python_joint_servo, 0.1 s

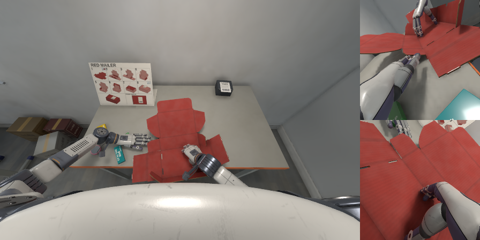R joints -10 25 -44 119 -2 -58 21, 325 -51 797, 2 1 -100, 86 52 2, 94, tips 15 -11 123, 21 106 124, 5 90 125, -13 107 121, -28 104 103. L joints 16 51 -46 75 117 -58 -97, 401 274 759, -7 -27 -96, -18 95 -26, 30, tips 56 -104 75, 27 -143 97, 4 -154 102, -18 -145 97, -40 -123 85. Torso joints 797. Base. Head 0 56. Camera 119 0 1496, 56 0 -83, 0 -100 0
right.servo_j([-0.179, 0.445, -0.759, 2.085, -0.040, -1.017, 0.369])
right.gripper.move(0.094)
right.move_thumb(0.015, -0.011, 0.123)
right.move_index(0.021, 0.106, 0.124)
right.move_middle(0.005, 0.090, 0.125)
right.move_ring(-0.013, 0.107, 0.121)
right.move_little(-0.028, 0.104, 0.103)
left.servo_j([0.273, 0.896, -0.795, 1.301, 2.049, -1.020, -1.687])
left.gripper.move(0.030)
left.move_thumb(0.056, -0.104, 0.075)
left.move_index(0.027, -0.143, 0.097)
left.move_middle(0.004, -0.154, 0.102)
left.move_ring(-0.018, -0.145, 0.097)
left.move_little(-0.040, -0.123, 0.085)
torso.move(0.797)
base.move(0.000, 0.000, 0.000)
head.move(0.000, 0.976)

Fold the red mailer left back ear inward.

right.servo_j([-0.163, 0.440, -0.764, 2.049, -0.003, -1.054, 0.360])
right.gripper.move(0.096)
right.move_index(0.022, 0.106, 0.124)
right.move_middle(0.004, 0.094, 0.129)
right.move_little(-0.028, 0.105, 0.102)
left.servo_j([0.198, 0.982, -0.796, 1.495, 2.042, -0.957, -1.582])
torso.move(0.795)
head.move(-0.002, 0.976)
